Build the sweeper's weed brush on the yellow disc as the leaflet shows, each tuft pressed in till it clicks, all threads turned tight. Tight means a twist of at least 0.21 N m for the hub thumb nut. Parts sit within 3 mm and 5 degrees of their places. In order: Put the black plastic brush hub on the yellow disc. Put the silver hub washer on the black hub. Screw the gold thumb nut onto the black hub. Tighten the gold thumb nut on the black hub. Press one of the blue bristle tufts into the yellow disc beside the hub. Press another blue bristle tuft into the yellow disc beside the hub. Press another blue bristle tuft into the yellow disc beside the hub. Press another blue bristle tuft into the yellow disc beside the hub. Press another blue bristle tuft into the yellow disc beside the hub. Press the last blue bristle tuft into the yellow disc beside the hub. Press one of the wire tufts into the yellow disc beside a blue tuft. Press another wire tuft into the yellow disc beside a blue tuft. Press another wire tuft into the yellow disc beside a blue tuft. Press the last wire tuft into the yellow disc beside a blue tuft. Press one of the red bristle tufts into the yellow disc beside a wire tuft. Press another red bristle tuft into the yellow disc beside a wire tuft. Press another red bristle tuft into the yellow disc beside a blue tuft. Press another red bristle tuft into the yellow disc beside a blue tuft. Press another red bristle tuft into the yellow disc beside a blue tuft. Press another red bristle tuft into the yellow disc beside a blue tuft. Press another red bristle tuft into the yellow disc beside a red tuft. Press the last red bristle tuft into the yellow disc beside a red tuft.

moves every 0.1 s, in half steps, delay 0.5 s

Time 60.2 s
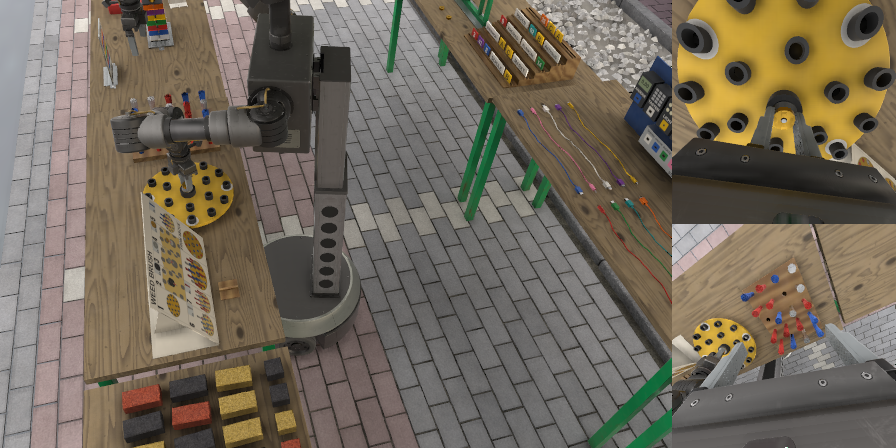C549 R338785696500600500500500600110e392704727 L382867606500600500553500415027e368764558

L498500501500618500500e500500500
L498500501502618499500
L498500501502618499500
L498500501500620500500e500500500
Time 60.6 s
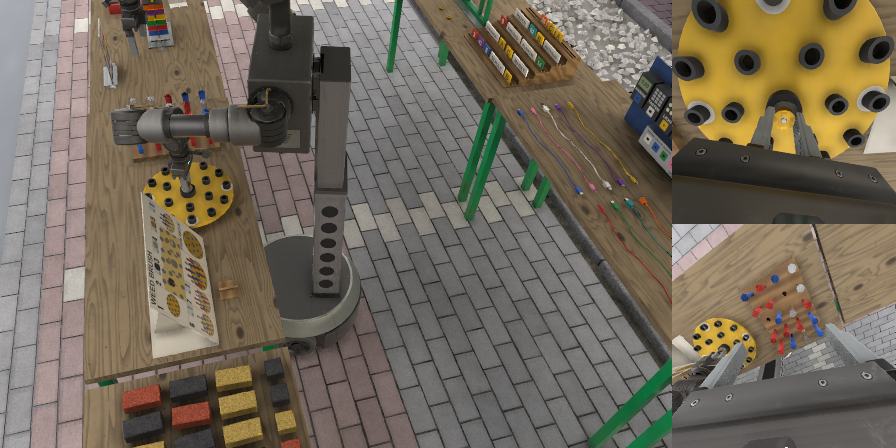C549 R338784696500600500500500600110e392704727 L382867606500600500475500403027e367760560

L499500503500620500500
L499500503502620499500
L499500503502620499500e501504497
L501500502502618499500
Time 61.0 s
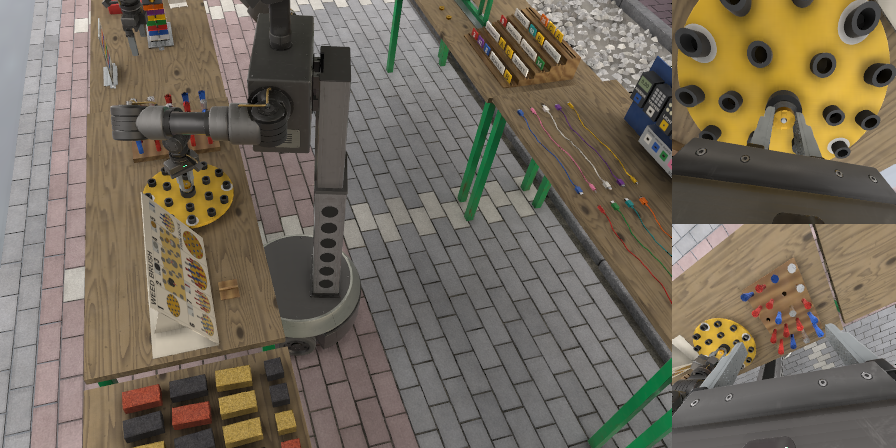C549 R338785696500600500500500600110e392704727 L382867606500600500418500442027e367759561

L501500502502618499500
L501500502500620500500e501504497
L501500502500620500500
L501500502502610499500
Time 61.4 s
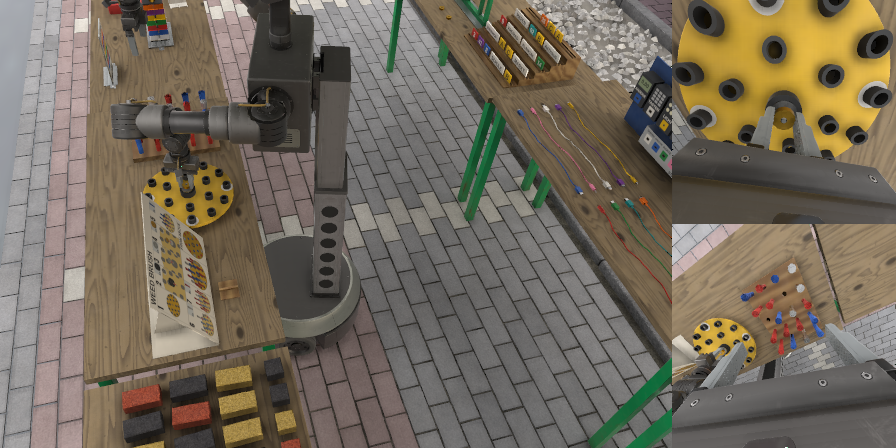C549 R338785696500600500500500600110e392704727 L382867606500600500405500530027e367758562

L501500502500574500500
hold
hold
L500500500500500500500
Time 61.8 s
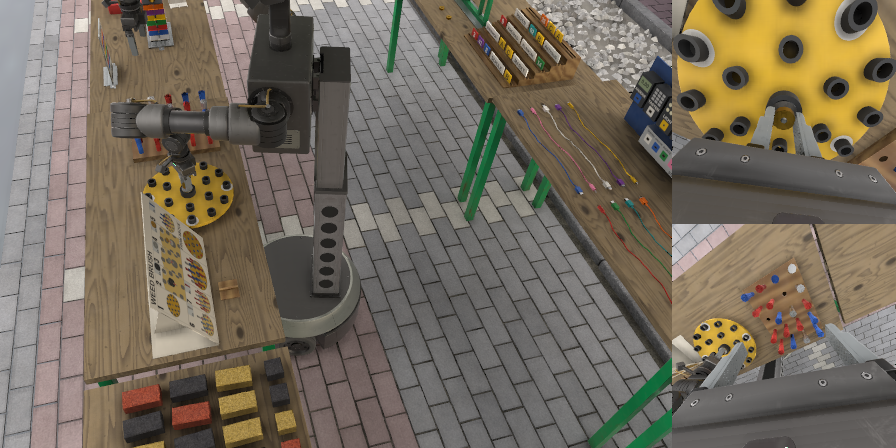C549 R338784696500600500500500600110e392703727 L382867606500600500456500590027e367759561

hold
hold
L500500500500500500510
hold
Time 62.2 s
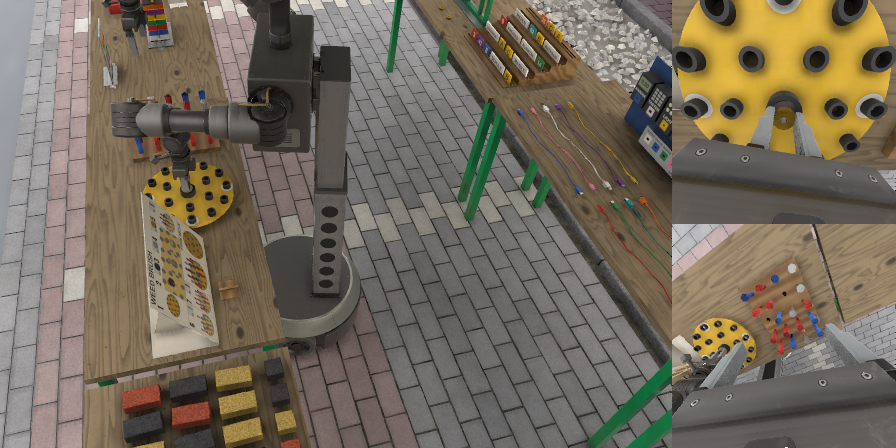C549 R338785696500600500500500600110e392704727 L382867606500600500497500600027e367758562

hold
hold
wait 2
L500500500500476500500
L500500500500434500500
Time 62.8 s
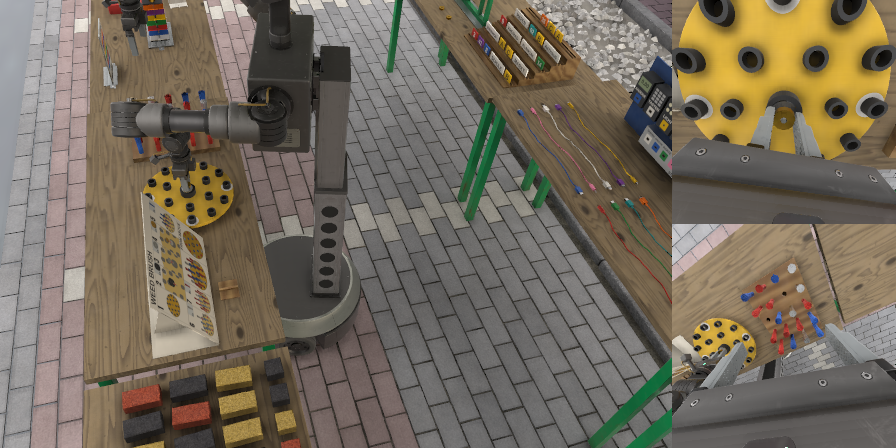C549 R338785696500600500500500600110e392703727 L382867606500600500497500600034e367758562

L500500500500400500500
L502500499500388500500
L502500499500384500500
L500500500500386500500e500516486
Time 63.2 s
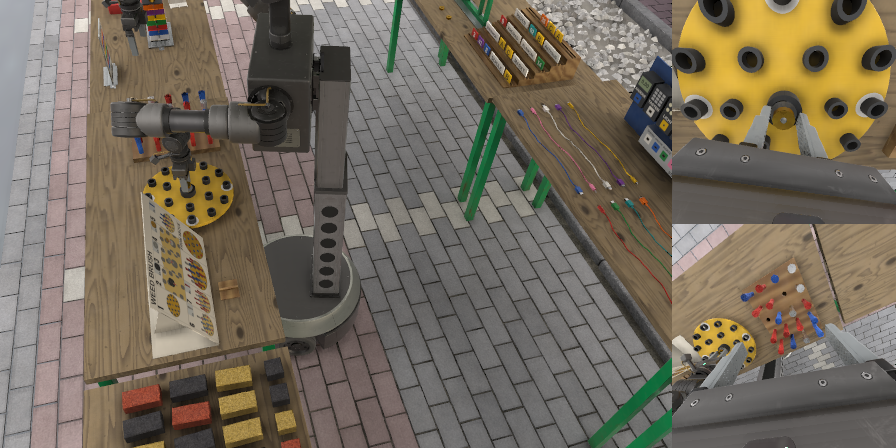C549 R338785696500600500500500600110e392703727 L382867606500600500497500600037e367758562

L500500500500386500500
L500500500500384500500
L501500502500384500500
L502500499500384500500
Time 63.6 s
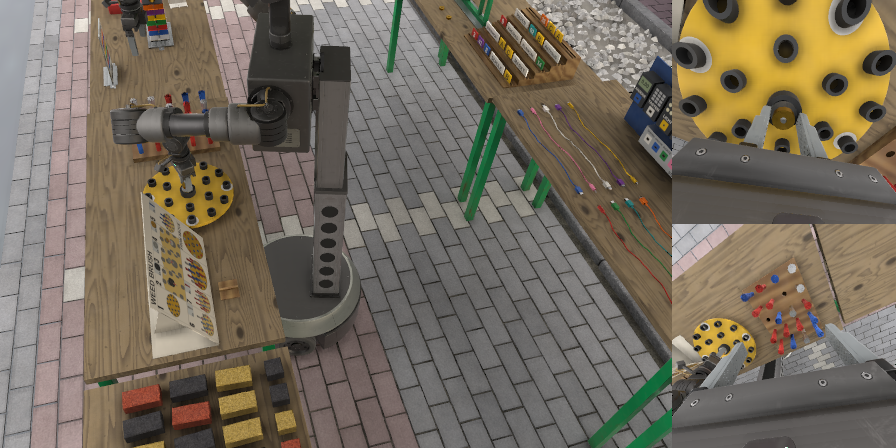C549 R338785696500600500500500600110e392703727 L382867606500600500429500570037e368762559

L500500500500384500500e502514492
L500500500500386500500
L500500500500386500500
L502500499500384500500
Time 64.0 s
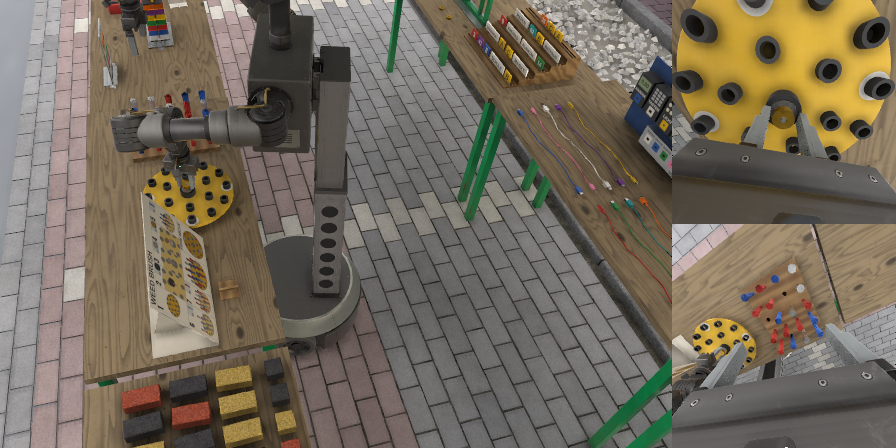C549 R338784696500600500500500600110e392704727 L382867606500600500400500500037e368766556

L502500499500384500500
L500500500499384498500
L500500500497386499500e499496506
L501500502498386501500e496488509
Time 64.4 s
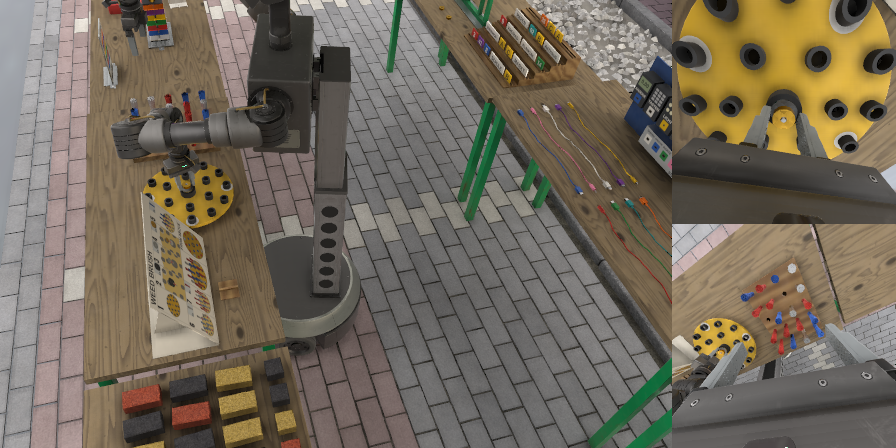C549 R338785696500600500500500600110e392704727 L382867606500600500430500429037e368770554

L500500500498384501500
L500500500500384500500e501502497
L500500500500386500500e498492501
L500500500500384500500
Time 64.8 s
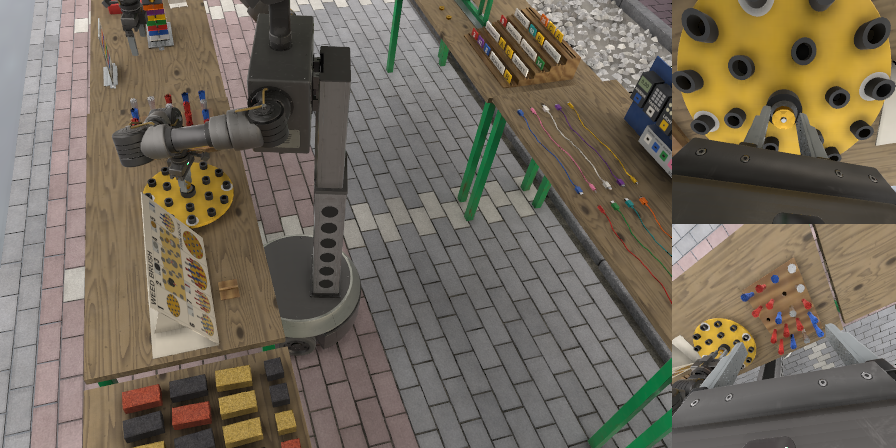C549 R338784696500600500500500600110e392704727 L382867606501600500500500400037e369773553

L500500500500384500500
L500498500500386500500e500498500
L500500500500386500500e497486507
L500500500500384500500
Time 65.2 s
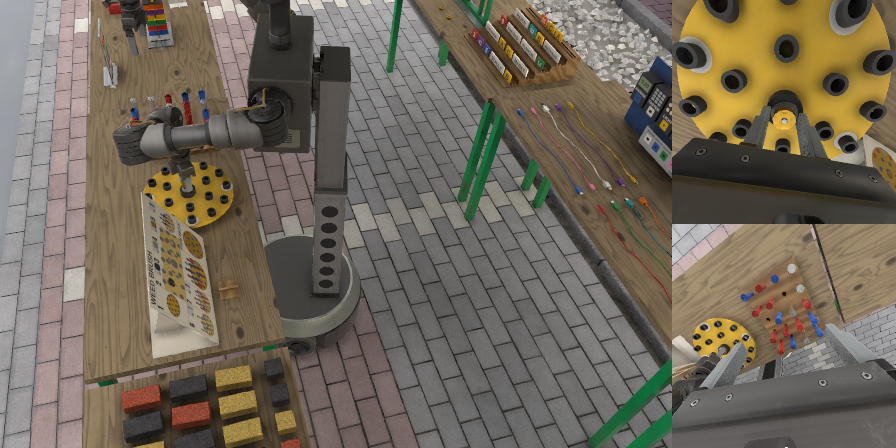C549 R338784696500600500500500600110e392704727 L382867606500600500564500423037e369772553

L502500499499384498500
L502498499500384500500e499496498
L500500500500408500500
L500500500500450500500
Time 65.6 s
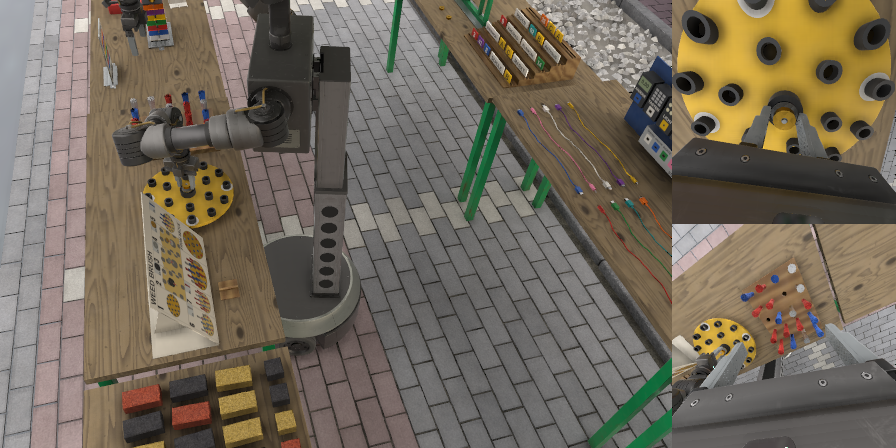C549 R338785696500600500500500600110e392704727 L382867606500600500600500500037e369771554

hold
L500500500500498500500
L500500500500500500476
hold
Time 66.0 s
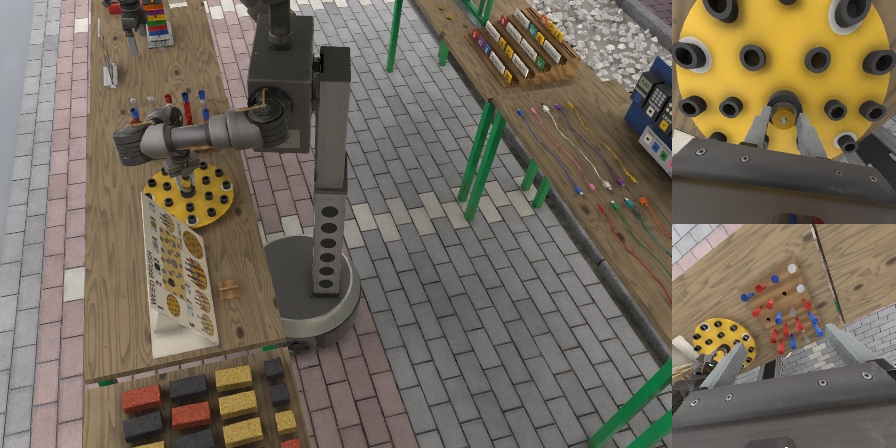C549 R338784696500600500500500600110e392704727 L382867606500600500573500568037e369772554

hold
hold
hold
hold
L500500500500524500500e498490504
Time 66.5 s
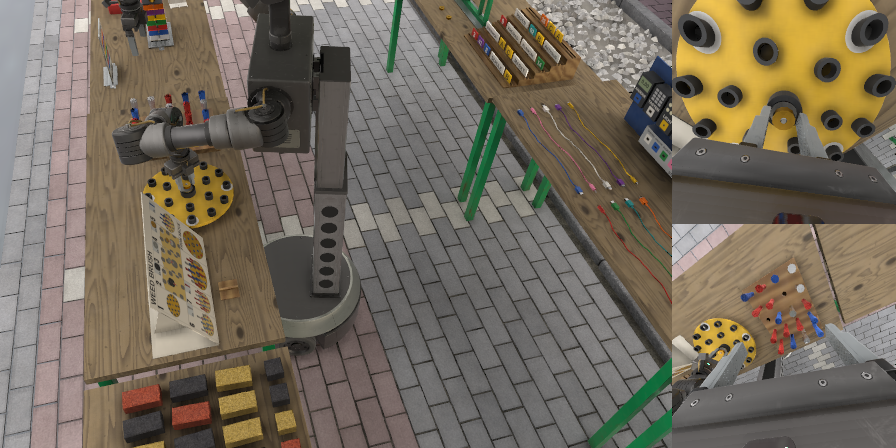C549 R338785696500600500500500600110e392704727 L382867606500600500568500573037e369772553

L500500500500564500500
L500500500500598500500
L500500500500612500500e496480509
L500500500500616500500
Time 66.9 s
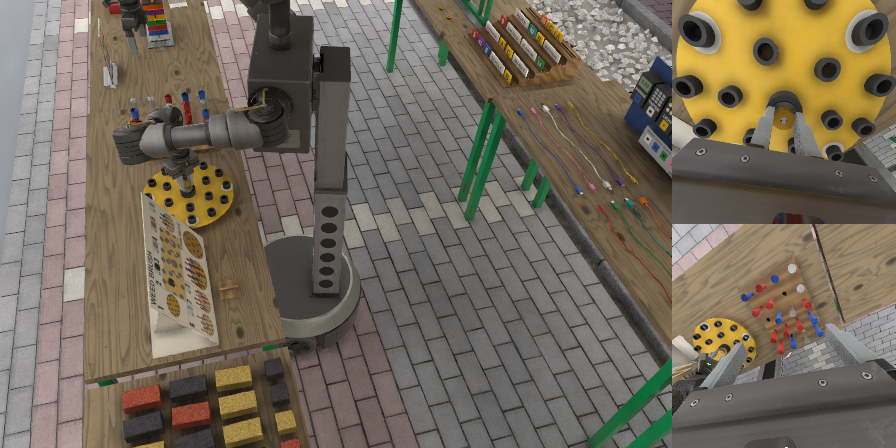C549 R338785696500600500500500600110e392704727 L382867606500600500569500573027e369772553

L500500500500616500500
L500500500500616500500e496478509
L500500500500616500500
L500500500500614500500
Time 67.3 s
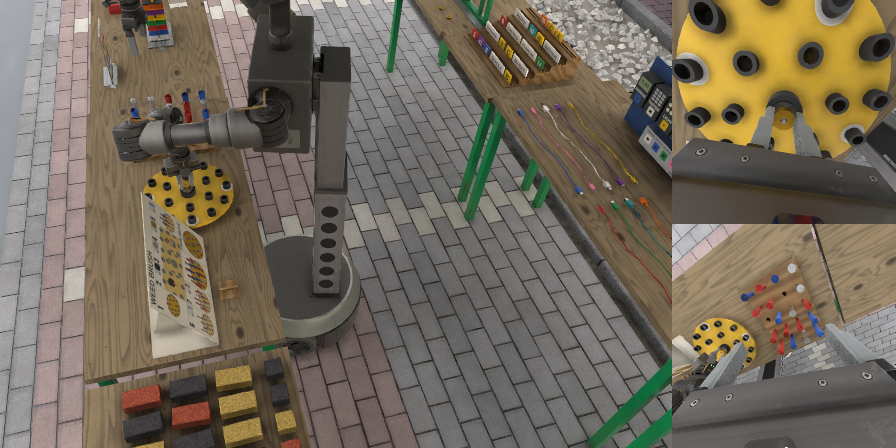C549 R338784696500600500500500600110e392704727 L382867606500600500597500526027e368769555

L500500500502614499500e498478513
L500500500502614499500
L500500500500616500500
L498500501500616500500
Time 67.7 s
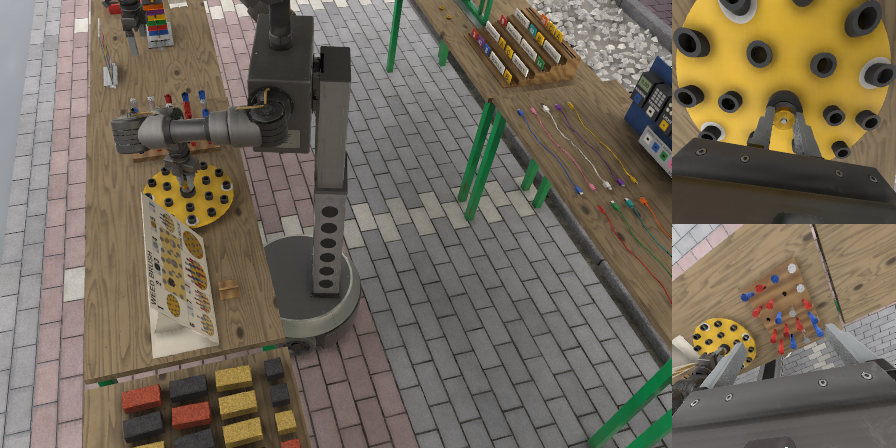C549 R338784696500600500500500600110e392704727 L382867606500600500586500449027e368765558

L498500501502614499500
L498500501502614499500e500496500
L498500501500614500500
L498500501502616499500
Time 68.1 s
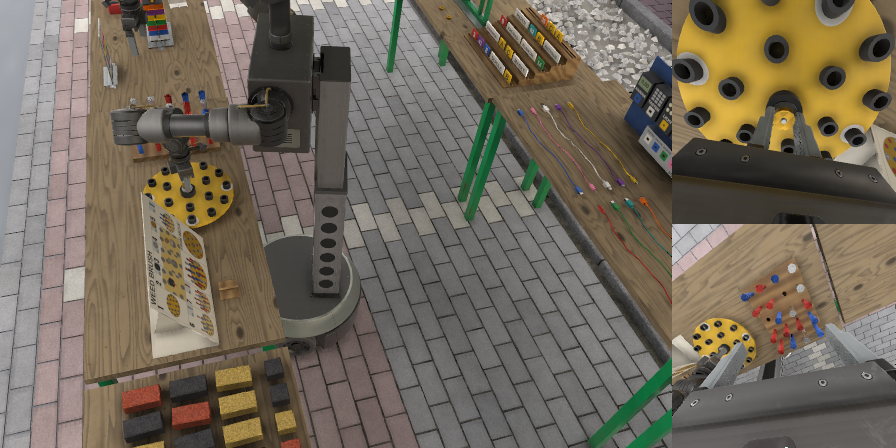C549 R338784696500600500500500600110e392704727 L382867606500600500535500406027e367762559

L498500501502616499500e500504493
L498500501502616499500
L498500501502614499500
L498500501502616499500e501502497
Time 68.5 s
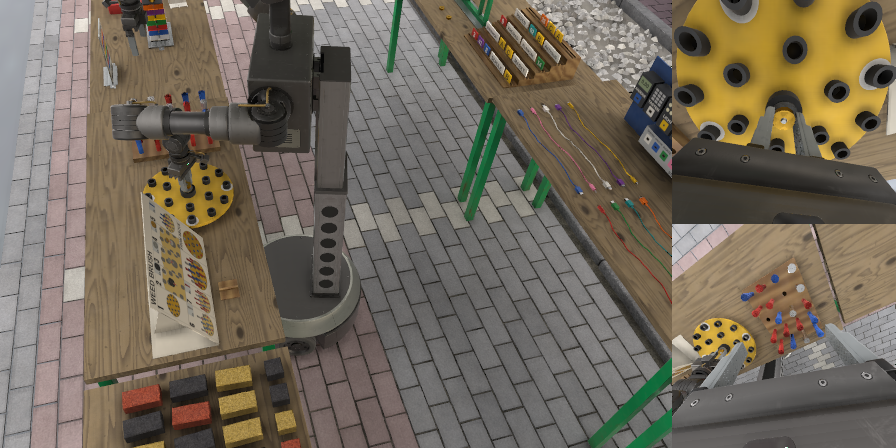C549 R338784696500600500500500600110e392704727 L382867606500600500450500413027e367759561

L499500503502614499500
L499500503502614499500e500500496
L501500502502616499500e500506493
L501500502502614499500
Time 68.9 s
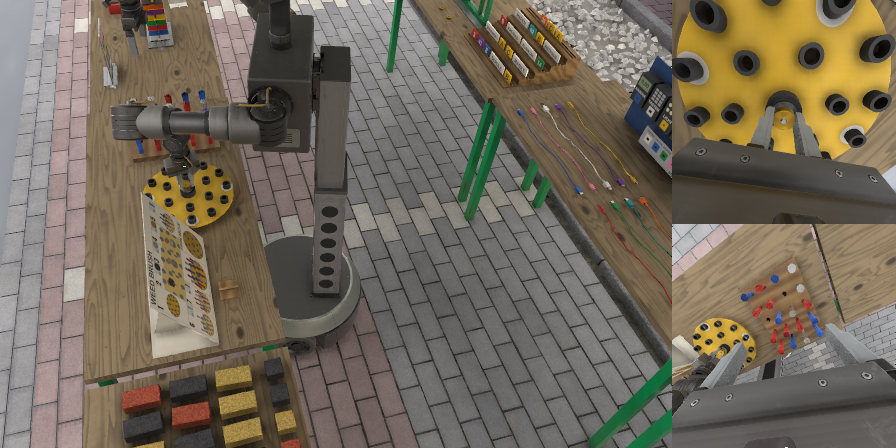C549 R338784696500600500500500600110e392704727 L382867606500600500403500474027e367758562

L501500502502614499500
L501500502502614499500
L501500502500616500500
L501500502500592500500
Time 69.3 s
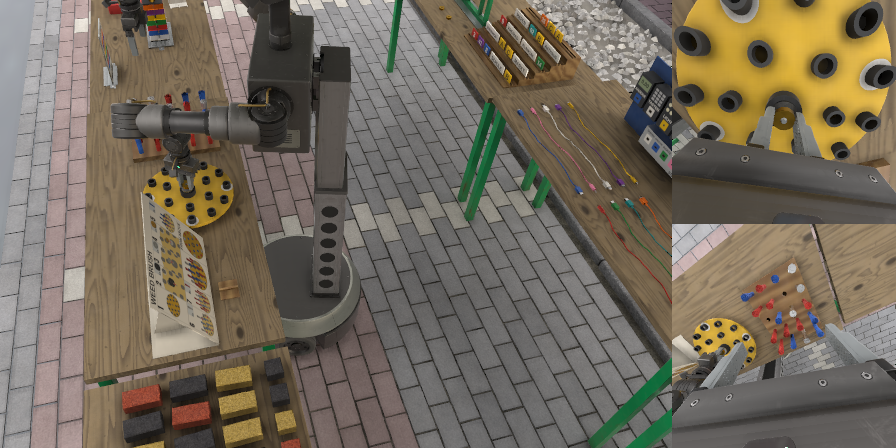C549 R338785696500600500500500600110e392704727 L382867606500600500413500550027e367759561

L501500502500552500500
hold
hold
hold
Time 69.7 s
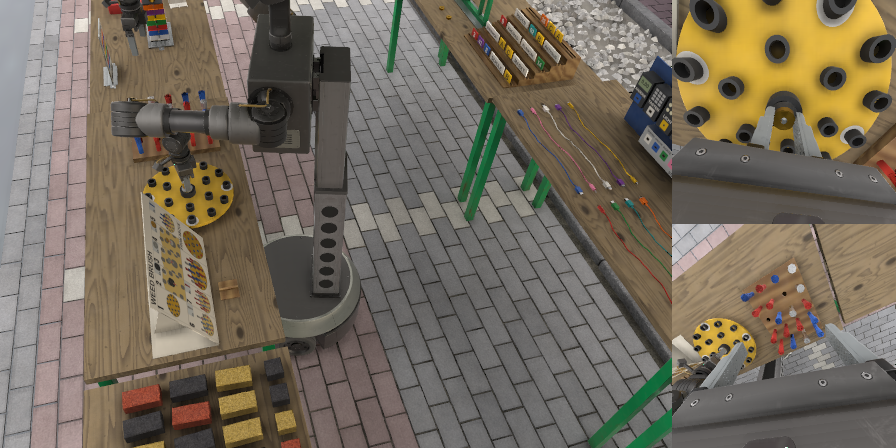C549 R338784696500600500500500600110e392704727 L382867606500600500473500596027e367757563

L500500500500498500510
hold
hold
hold
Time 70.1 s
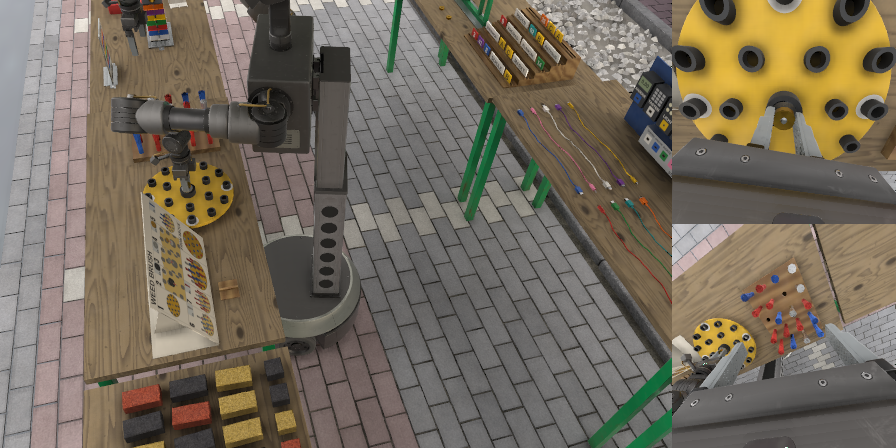C549 R338785696500600500500500600110e392704727 L382867606500600500496500600027e367756564

L500498500500476500500
L500498500500436500500
L502500499500400500500
L502502499500386500500
L500500500500386500500
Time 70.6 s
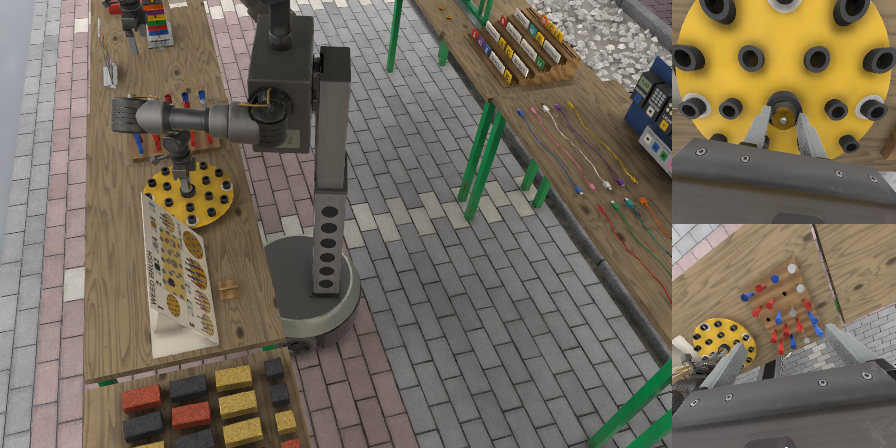C549 R338785696500600500500500600110e392704727 L382867606500600500495500600037e367756564

L498500501500384500500e499514484
L500500500500386500500
L500500500500384500500
L502500499500384500500
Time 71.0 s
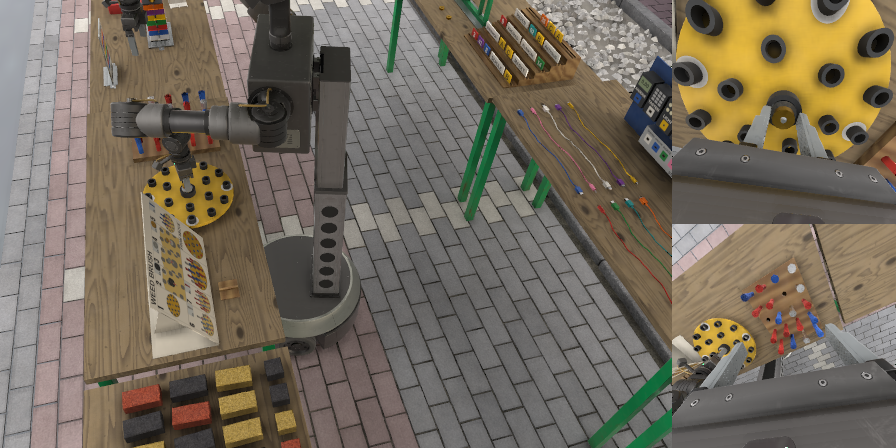C549 R338785696500600500500500600110e392704727 L382867606500600500442500582037e367759561

L502500499500384500500
L500500500500384500500
L500500500500386500500e502514492
L500500500500384500500
